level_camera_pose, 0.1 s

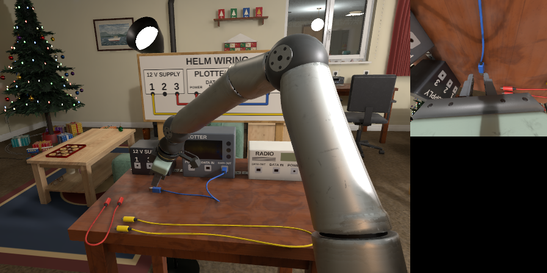R -166 376 758, -38 85 37, -22 31 -93, 23. Base. Camera 425, -1 30 95, 100 3 0
R459594440462585537478531407023 B500500500

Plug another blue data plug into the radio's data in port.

R458593439464582545480540411023
